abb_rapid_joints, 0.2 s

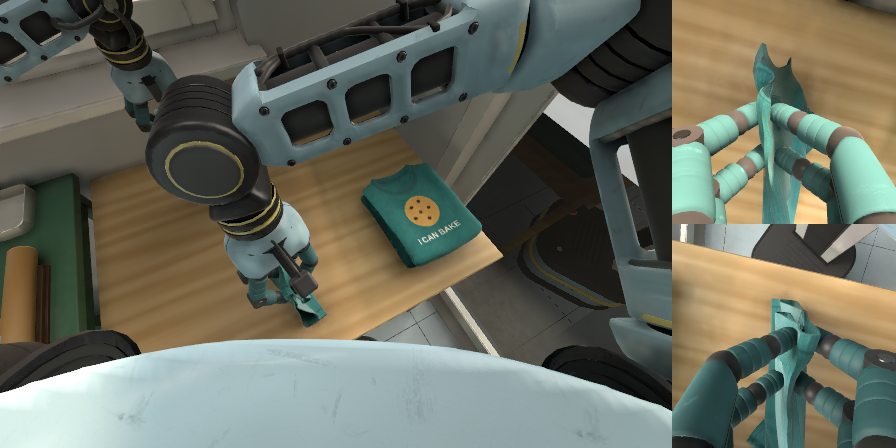R joints 115 -2 -94 109 122 -82 -24, 223 70 227, -14 -12 -98, -65 76 0, 1, tips 18 3 128, 19 20 129, -19 10 126, -19 -7 126. L joints 100 60 -93 96 -94 93 -13, 522 330 225, 13 12 -98, 66 -75 0, 1, tips 18 -3 128, 19 -20 129, -19 -16 128, -19 0 125. Torso joints 659. Base. Camera 118 4 580, 47 1 -88, 3 -100 0
T_ROB_R: MoveAbsJ [114.6,-2.2,-94.0,109.2,121.9,-82.2,-24.5], vmax, fine, tool0;
T_ROB_R: g_MoveTo 0.9;
T_ROB_R: Set_thumb [18.4,3.3,128.0];
T_ROB_R: Set_index [18.6,20.4,129.4];
T_ROB_R: Set_middle [-18.6,9.7,126.3];
T_ROB_R: Set_ring [-18.6,-7.3,125.8];
T_ROB_L: MoveAbsJ [100.3,59.8,-93.2,96.1,-94.5,93.0,-13.1], vmax, fine, tool0;
T_ROB_L: g_MoveTo 0.8;
T_ROB_L: Set_thumb [18.2,-3.2,128.2];
T_ROB_L: Set_index [18.6,-20.2,129.1];
T_ROB_L: Set_middle [-18.6,-16.4,128.1];
T_ROB_L: Set_ring [-18.6,-0.2,125.2];
Set_torso [658.5];
Set_base [0.0,0.0,0.0];

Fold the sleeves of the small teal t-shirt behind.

T_ROB_R: MoveAbsJ [113.3,-7.1,-95.6,107.2,120.1,-79.4,-22.5], vmax, fine, tool0;
T_ROB_R: g_MoveTo 0.0;
T_ROB_R: Set_thumb [19.0,28.4,108.3];
T_ROB_R: Set_index [18.6,-22.9,101.1];
T_ROB_R: Set_middle [-18.6,-20.4,104.7];
T_ROB_R: Set_ring [-18.6,21.6,103.9];
T_ROB_L: MoveAbsJ [99.6,64.6,-95.3,99.8,-96.2,90.1,-14.0], vmax, fine, tool0;
T_ROB_L: g_MoveTo 0.0;
T_ROB_L: Set_thumb [18.3,-29.0,108.1];
T_ROB_L: Set_index [18.6,22.2,101.4];
T_ROB_L: Set_middle [-18.6,19.7,104.5];
T_ROB_L: Set_ring [-18.6,-29.8,98.8];
Set_base [-0.1,0.0,0.0];
